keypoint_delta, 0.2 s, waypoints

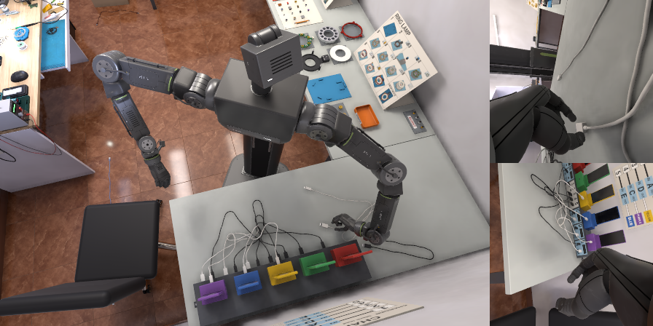R -364 1136 373, -29 90 -32, 74 0 -67, 15, tips 13 20 105, 13 59 105, 6 37 62, -8 34 55, -18 33 50. L 399 1288 218, -55 81 -20, 34 1 -94, 9, tips 13 -24 104, 13 -55 105, 5 -36 62, -8 -34 55, -17 -33 50. Base. Camera 2103, -1 93 38, 100 1 0

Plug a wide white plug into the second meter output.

R500500500t500500500i500500500m500500499r500500500l500500499 L498523493503501496500501504t500503500i500498500m500500501r500500500l500500500 B500500500
